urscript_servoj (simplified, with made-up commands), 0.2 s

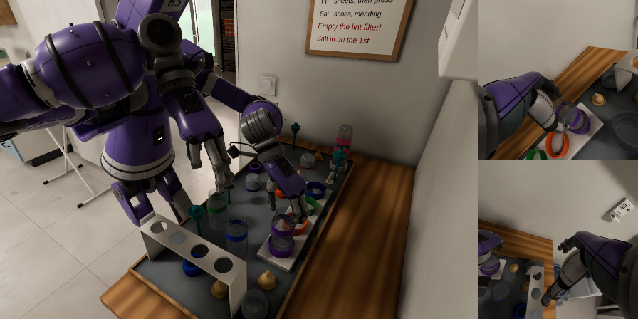R joints 136 57 -92 115 76 -97 79, 477 -242 1225, 0 0 -100, 91 -42 0, 96, tips 15 -12 123, 24 105 124, 6 106 125, -10 40 66. L joints 86 7 -65 83 35 -83 50, 568 -87 1032, 2 -1 -100, -96 27 -2, 54, tips 15 -12 124, 24 -81 125, 7 -81 125, -10 -40 66. Torso joints 487. Base. Camera 733 -527 1477, -47 71 -53, 84 54 -2
right: servoj([2.3739, 1.0015, -1.6059, 2.0132, 1.3181, -1.6955, 1.3736])
right: rq_move(0)
right: set_thumb([0.015, -0.012, 0.123])
right: set_index([0.024, 0.105, 0.124])
right: set_middle([0.006, 0.106, 0.125])
right: set_ring([-0.010, 0.040, 0.066])
left: servoj([1.5082, 0.1235, -1.1430, 1.4567, 0.6130, -1.4424, 0.8652])
left: rq_move(111)
left: set_thumb([0.015, -0.012, 0.124])
left: set_index([0.024, -0.081, 0.125])
left: set_middle([0.007, -0.081, 0.125])
left: set_ring([-0.010, -0.040, 0.066])
set_torso([0.487])
set_base([0.000, 0.000, 0.0000])

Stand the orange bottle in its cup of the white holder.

right: set_index([0.023, 0.106, 0.124])
left: servoj([1.5312, 0.1190, -1.1259, 1.4612, 0.6307, -1.4699, 0.8586])
left: rq_move(110)
left: set_index([0.024, -0.082, 0.125])
left: set_middle([0.007, -0.082, 0.125])
